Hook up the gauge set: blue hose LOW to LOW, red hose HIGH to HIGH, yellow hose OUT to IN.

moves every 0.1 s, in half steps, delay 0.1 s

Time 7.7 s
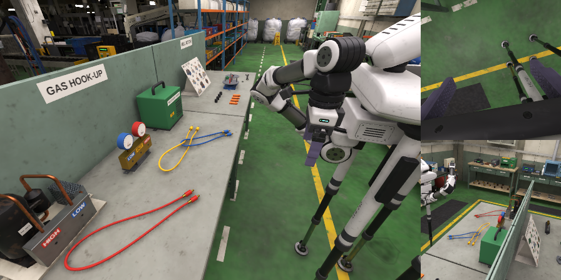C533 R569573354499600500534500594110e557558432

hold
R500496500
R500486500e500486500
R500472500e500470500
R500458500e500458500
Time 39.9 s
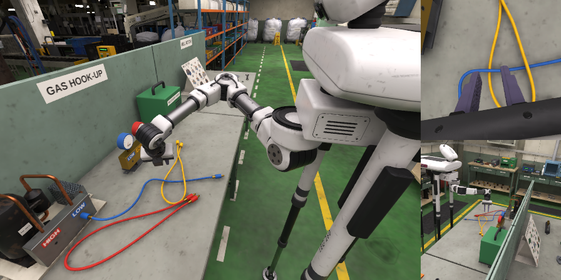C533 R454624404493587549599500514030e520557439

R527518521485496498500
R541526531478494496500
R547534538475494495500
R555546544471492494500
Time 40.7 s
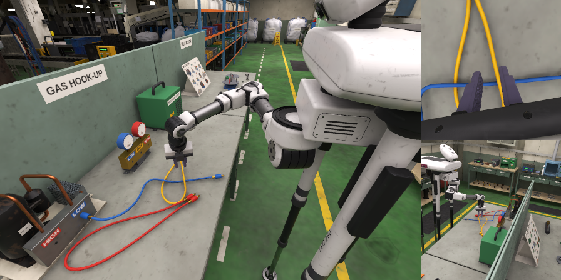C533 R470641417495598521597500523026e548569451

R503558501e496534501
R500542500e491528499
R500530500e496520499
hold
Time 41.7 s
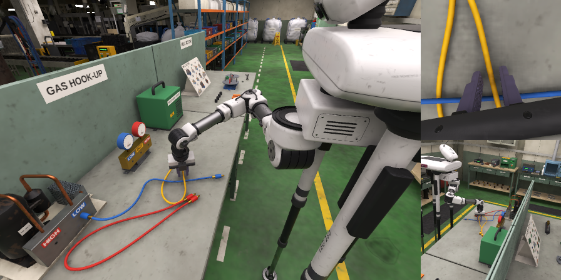C533 R470653418495598520597500523026e549577451

hold
hold
hold
hold
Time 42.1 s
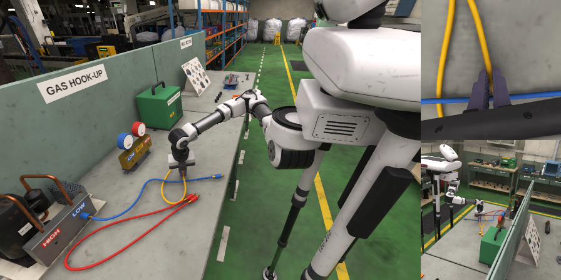C533 R470653418495598520597500523007e550577451

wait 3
R506480506500502500500
R514462517500504500500
R530458537500510500500
R546466555500516500500
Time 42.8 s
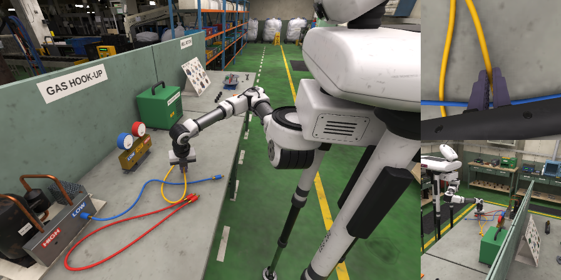C533 R474647422496598520598500519007e555573452

R553478563500518500500
R556490564499518498500
R556498566499520498500e572500495
R556502566502520499500
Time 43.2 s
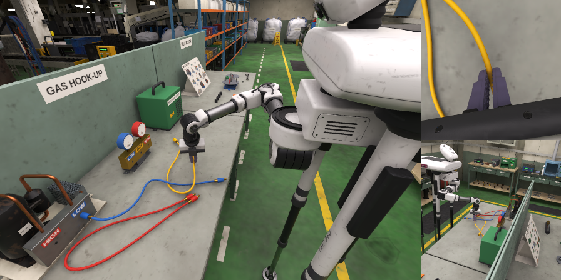C533 R484644433499598520600500508007e567571451

R556504566502520499500
R556506566502518499500
R554506567500518500500
R554502567500518500500
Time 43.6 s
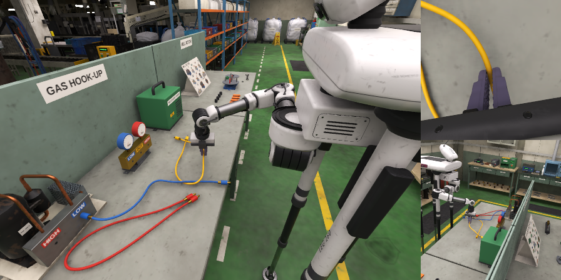C533 R497645449502598521600500492007e584570448

R556498566500518500500
R554496567502516499500e549498483
R554490567502514499500e543498483
R552484568500514500500e543498483
